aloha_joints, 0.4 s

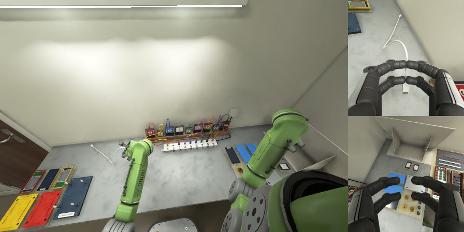R joints 45 -2 48 103 103 143 -130, 356 -590 325, 16 -62 -77, -97 -26 1, 20, tips 18 -18 130, 18 18 130, -18 18 130, -18 -18 130. L joints -18 -12 32 93 105 111 -49, 535 214 135, 47 51 -72, 86 -46 24, 0, tips 18 6 131, 18 -6 131, -18 -8 130, -18 7 130. Torso joints 803. Base. Camera 114 -14 804, 71 -11 -69, -15 -99 0
[-0.320, -0.207, 0.562, 1.620, 1.829, 1.933, -0.854, 0.00, 0.018, 0.006, 0.131, 0.018, -0.006, 0.131, -0.018, -0.008, 0.130, -0.018, 0.007, 0.130, 0.787, -0.038, 0.830, 1.789, 1.797, 2.504, -2.275, 0.16, 0.018, -0.018, 0.130, 0.018, 0.018, 0.130, -0.018, 0.018, 0.130, -0.018, -0.018, 0.130, 0.803, 0.000, 0.000, 0.000]

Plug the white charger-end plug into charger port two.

[-0.684, -0.262, 0.411, 1.624, 1.619, 1.586, -0.493, 0.00, 0.018, -0.018, 0.108, 0.018, 0.029, 0.095, -0.018, 0.026, 0.097, -0.018, -0.027, 0.097, 0.785, -0.036, 0.828, 1.788, 1.798, 2.502, -2.272, 0.16, 0.018, -0.018, 0.130, 0.018, 0.018, 0.130, -0.018, 0.018, 0.130, -0.018, -0.018, 0.130, 0.803, 0.000, 0.000, 0.000]
